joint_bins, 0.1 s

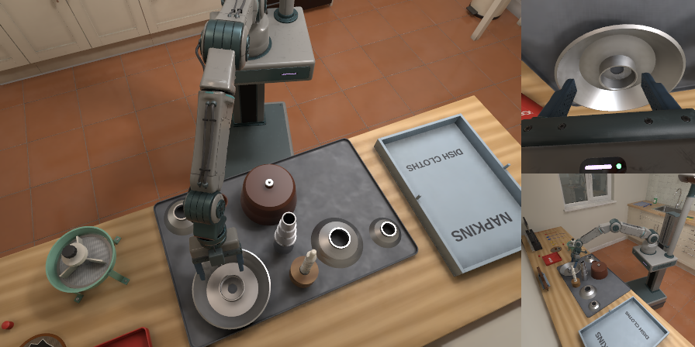R joints 10 64 -3 56 16 38 -30, 812 -125 74, 39 6 -92, -14 99 0, 87. Torso joints 523. Camera 1014 -48 929, -48 5 -88, 9 100 0

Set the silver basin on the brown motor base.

128 129 129 127 129 126 127 202 128
